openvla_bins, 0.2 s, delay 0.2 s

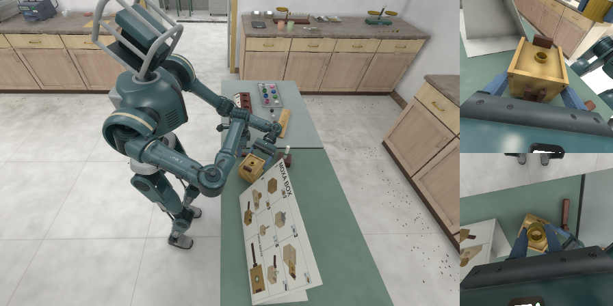R 42 -11 1002, 0 64 77, -9 -76 64, 33. L 130 47 1100, -54 82 -21, -82 -44 37, 93. Base. Camera 894, 2 -67 -74

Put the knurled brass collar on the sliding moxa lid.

144 139 137 126 120 121 68 128 128 128 128 128 128 202 128 128 128
